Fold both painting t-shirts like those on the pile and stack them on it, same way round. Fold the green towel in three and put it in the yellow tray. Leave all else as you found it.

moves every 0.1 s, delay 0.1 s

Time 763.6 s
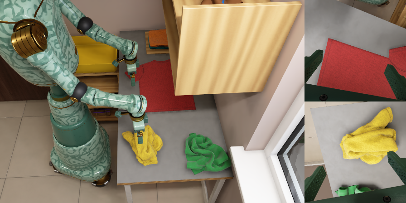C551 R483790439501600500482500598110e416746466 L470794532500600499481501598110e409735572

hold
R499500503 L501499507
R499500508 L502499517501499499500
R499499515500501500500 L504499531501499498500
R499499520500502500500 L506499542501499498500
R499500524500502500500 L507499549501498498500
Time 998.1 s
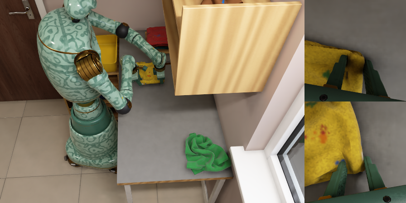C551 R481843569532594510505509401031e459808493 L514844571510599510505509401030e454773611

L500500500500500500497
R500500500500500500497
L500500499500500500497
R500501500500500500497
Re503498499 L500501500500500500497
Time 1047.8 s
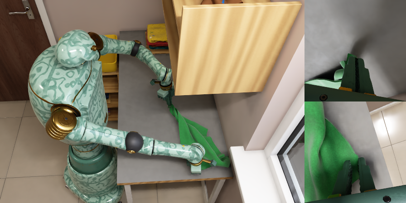C551 R557844417517598510492511401013e477774417 L524825510517598487567498574003e474778576

hold
hold
hold
R498497498500500500500 L501497501501503499500
R497491499500500498500 L502495502503507497500
R496483501501500496500 L502492504504512496500
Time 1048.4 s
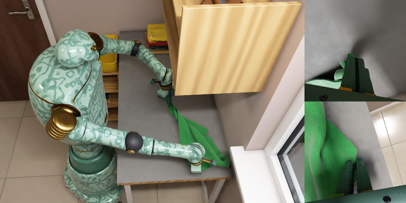C551 R557844417518598510492511401006e477775417 L524824510517598487568498573003e474778577

R495477503501500495500 L502489505504515495500
R495475505501501494500 L503488506505516495500
R496476505502501494500 L504489506506517494500
R497477504502500495500 L504489506506517494500
R497478504502500495500 L504488506507516494500
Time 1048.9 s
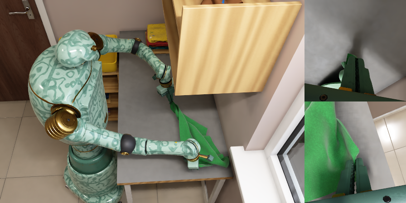C551 R555833419527596511493514401005e468787421 L526819512523597490584485552003e475775579

R497480504501501495500 L504488506507515494500
R497481504501502495500 L504488507508516494500
R498481504501501496500 L504488507508516494500
R498482504501501496500 L504488507507515494500
R499482503502501496500 L504488507507515494500
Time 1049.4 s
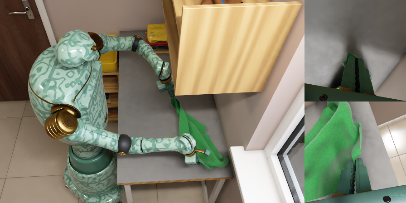C551 R554822421536592513493517402005e465791424 L528813516532595495593470522003e475772581

R499483503502501495500 L504489507508515494500
R499483503501501495500 L505488507508516493500
R498484504501501496500 L505488507507516493500
R499484504501501496500 L504488507507515494500
R499484504501501495500 L504488506508515494500
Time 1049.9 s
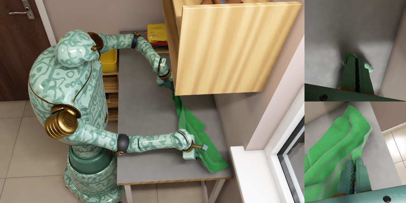C551 R553813422544589514492519402005e463792425 L531807520542591497590458490003e474769584

R499483504501501495500 L505487506508515493500
R499483503501501495500 L505487507507515493500
R499484503501501496500 L504487507507516494500
R499484504502501496500 L504487506508516494500
R499483504502501495500 L505486506508515494500
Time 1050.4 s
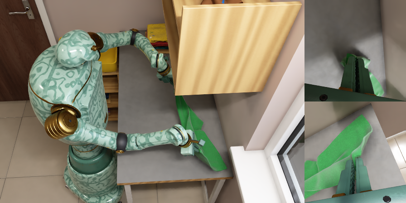C551 R553804424552584515492522403005e462793428 L533801523551586496578451460003e471766589

R499483504501502495500 L505486506508515494500
R499483504502502495500e499502502 L504486507509514493500
R499483504503501494500e499503496 L504486507511512493500
R500483503503501494500e498503492 L505486507513511493500
R500482503502502494500e498501497 L506485507513511493500
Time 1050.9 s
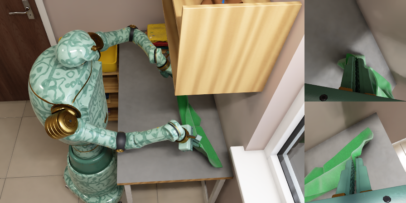C551 R553795427560578516492526404005e461794428 L536794527560580495557452433003e469763592

R499482504503502494500 L505485507513511493500
R499482505503501494500 L505484507513511493500
R499483504503501494500 L505484507513512493500
R499483504503501494500e499501499 L505484506513512493500
R499483505503502494500e500502494 L505484507512511493500
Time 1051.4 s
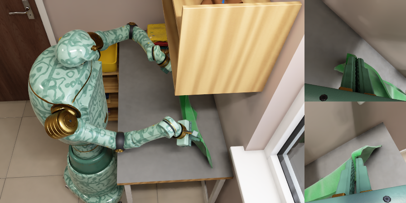C551 R552786429569570518492532405005e460794429 L539785530570572500536465413003e469760594

R500483504502502494500e500501497 L505484507512511493500
R500483504502501494500 L505484506513511493500
R499482504503501494500 L505483506513512493500
R499482504503501494500e500501500 L505483506512512493500
R499483504503502494500e500501495 L505483506512511493500
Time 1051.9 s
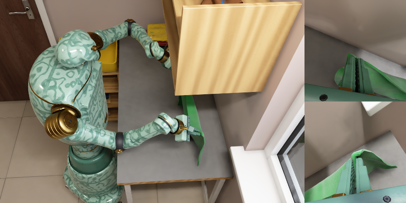C551 R552777431576562519494537407005e460794429 L542777534578562499512484402003e466756597

R500483504503502494500e500500498 L505483505513511493500
R500483504503501494500 L506482506513511493500
R499482504503501494500 L505482506512511493500
R499483504502502494500e500500501 L505482506512511493500
R499486504502501495500e500501496 L504485504510509494500
